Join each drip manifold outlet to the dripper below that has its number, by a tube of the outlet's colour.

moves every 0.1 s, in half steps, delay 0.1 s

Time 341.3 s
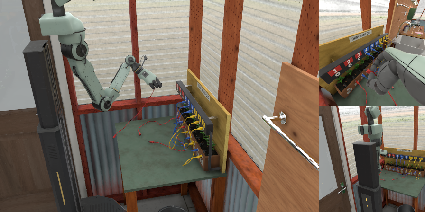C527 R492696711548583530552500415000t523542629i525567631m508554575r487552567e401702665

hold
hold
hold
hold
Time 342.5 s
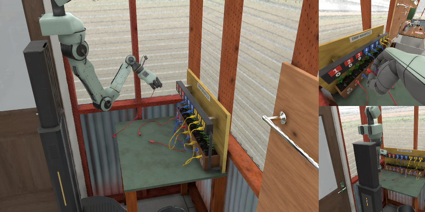C527 R493698712545584529552502415000t522542629i525567631m508554575r487552567e403701666

R527566527505506520500
R531584527509508516500
R533596526511510513500
R533602528514510511500
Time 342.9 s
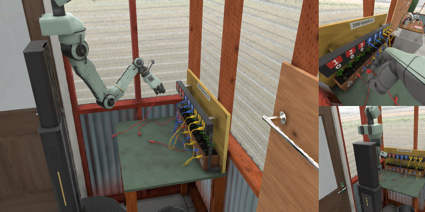C527 R498714718535588531546512412000t522542629i525567631m508554575r487552567e408699669

R533602532518508511500
R532598536517508517500
R532592538513510521500
R528582533509512516500
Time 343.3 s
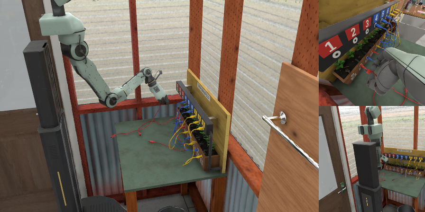C527 R504734725529588538539525411000t522542629i525567631m508554575r487552567e412697670

R523576527506516510500
R519572523504518506500
R515572519502518498500
R515572513500516490500
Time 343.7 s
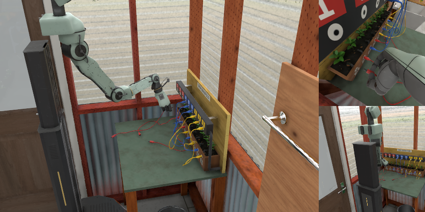C527 R510752731525589539526533409000t522542629i525567631m508554575r487552567e421691677

R516556511501512486500
R518538507503508486500
R514518505
R508506500
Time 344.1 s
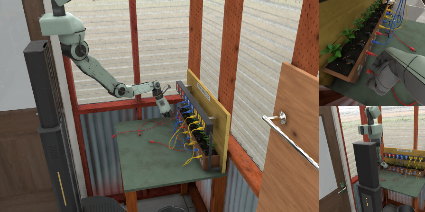C527 R514765734537585537519532407000t522542629i525567631m508554575r487552567e425686683

R506498500500500498500
R504498500
hold
R500500500
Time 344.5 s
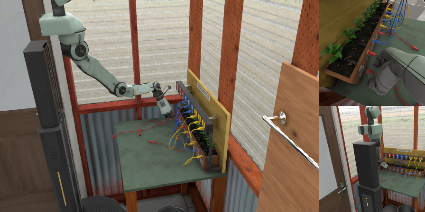C527 R516765734538585537519532407000t522542629i525567631m508554575r487552567e425685683

hold
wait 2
R504500500
R508502502
R510500502
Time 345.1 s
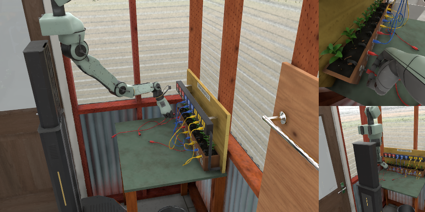C527 R516765734538585537519532407000t522542629i525567631m508554575r487552567e426684684

R512500503
R512500503
R510498502
R508496500
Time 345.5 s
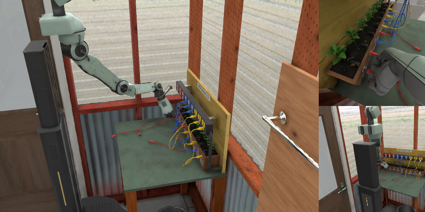C527 R518766734538585537519532407000t522542629i525567631m508554575r487552567e428682685

R508494500
R508494500
hold
hold
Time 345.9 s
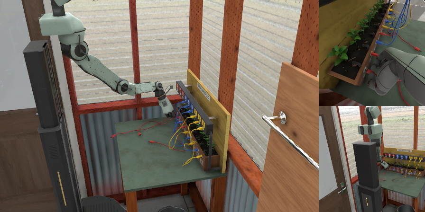C527 R519765734538585537519531407000t521542628i525567632m508554575r487552567e429681685

Rt504521489i505477481
hold
hold
R506490500t504520490i505478483
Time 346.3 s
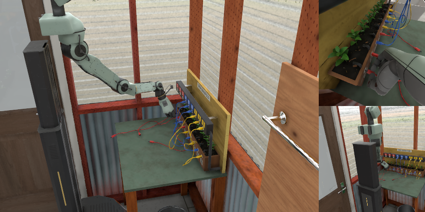C527 R520765734538585537519531407000t520542629i525567631m508554575r487552567e429681686

R508484498t504515493i504482486
R510486500t504512495i504485489
R510490500t504510496i503486490
R506492500t503509496i503488491
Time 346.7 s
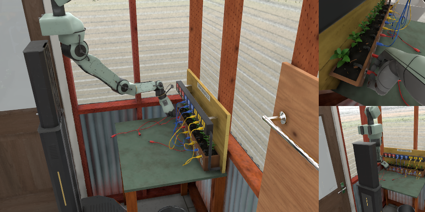C527 R520763734537585536519531407000t520541629i524567631m508554575r487552567e429681685

Rt503508496i503489492
Ri501490493
Rt503507497
Rt503510495i500489492m500500501r500500501
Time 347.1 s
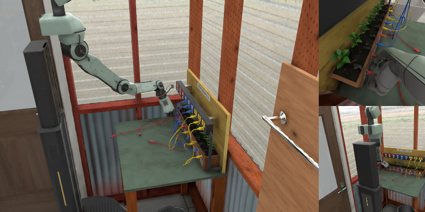C527 R521763734537585536519531407001t521540630i526567631m508554575r487552567e430681685

Rt504518491i503483488m500500502r500499502
R504498502t505524487i505479484m500500501r500499501
R506498504i505478484
R510496506t505524486m500500499r500500499
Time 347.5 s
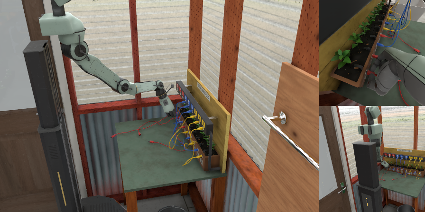C527 R521763734537585536519531407001t521540630i525566630m508554577r487551569e430681686

R516496507
R522496507
R524496509
R522492509
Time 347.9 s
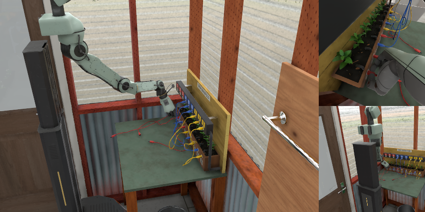C527 R522763734537585536519531407000t520541630i525567630m508554576r487551568e432678687

R522490511t506524485i505479486
R523490511
R522490511
hold
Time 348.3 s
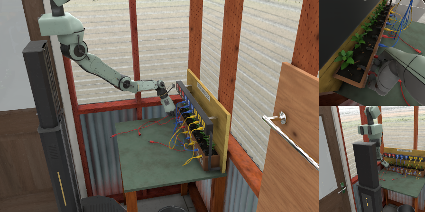C527 R523763735537586536519531407000t518541629i525567631m508554576r487551568e433677688

hold
R512494507
R504500504
R500502502
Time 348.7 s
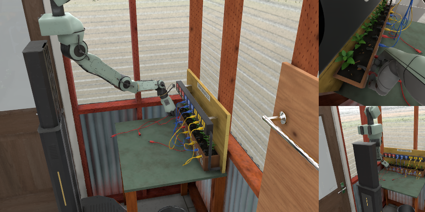C527 R523763735537585536519531407000t518541629i525567631m508554576r487551568e433677688

R496504500
hold
hold
R498502500
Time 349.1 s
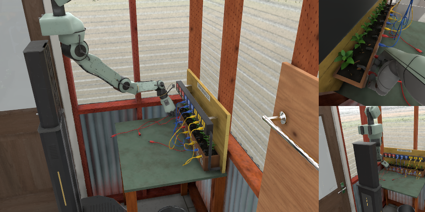C527 R523763735538585537519532407000t519541629i525567631m508554576r487551568e432679687

hold
hold
Rt503513493i502488493
R500502500t499500500i500499500
Rt500499500i500501500
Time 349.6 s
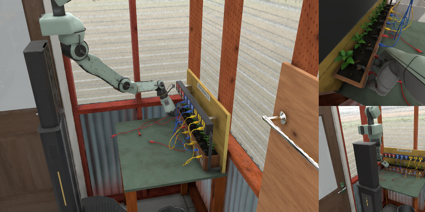C527 R523763735538585537519532407000t519541629i524567631m508554576r487551568e432679687

Rt500499500
Rt500499500i500502500
Rt500498500
R498500500t500495500i499506500m500500501r500500501
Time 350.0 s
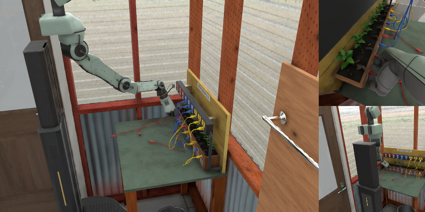C527 R523763735538585537519532407003t519539629i525568631m508554576r487551568e432679687

R494496500t502491499i498511499m500499506r500498506
R490490498496496502500t502495499i498512499m500500507r500497508
R486486495494488504500t503500500i499509500m500500507r500498508
R478480493488476507500i500501500m500500507r500500505
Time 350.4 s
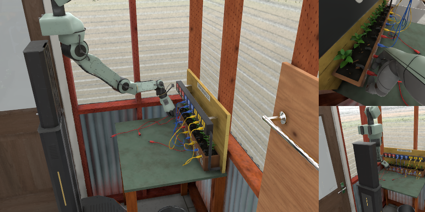C527 R520761735535587536523529407015t521533629i523581630m508553583r487548576e429681685

R469478487481466511500t501502500i500497500m500499506r500500503
R461476478477458517500r500500502
R455478470475452523500i500498500
R454482462479450525500
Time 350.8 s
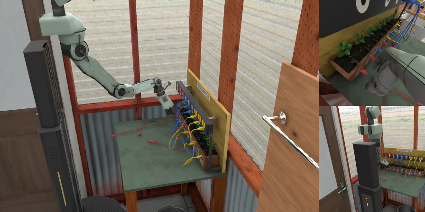C527 R513757730517594530544520412012t522535629i523579630m508552589r487548579e424687681

R452484456485450527500
R446486447491450530500
R441488441498450532500
R437490433508450532500
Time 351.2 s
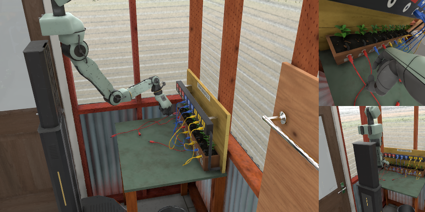C527 R498753718483596520572526436011t522535629i523578630m508552589r487548579e416696668

R433492427519450531500
R433496427527450527500
R437498429531450521500
R445500431531448515500
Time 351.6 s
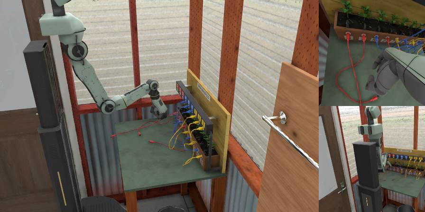C527 R482752702456586525583550474011t522535629i523578630m508552589r487548579e406703652

R451504436530446507500
R459510440528446501500
R467514442528444497500
R477516445524444491500
